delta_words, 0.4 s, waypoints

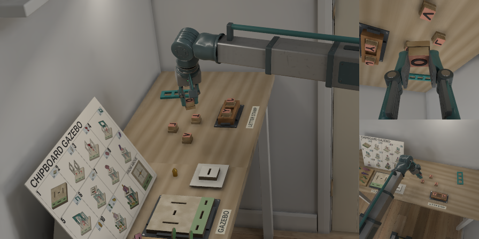R -67 847 1634, -6 94 34, -99 0 -17, 25. Base. Camera 1805, -6 49 87, 99 11 0

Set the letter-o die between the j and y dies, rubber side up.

R right 99 down 14 away 118 cw 18 close 8 B500500500
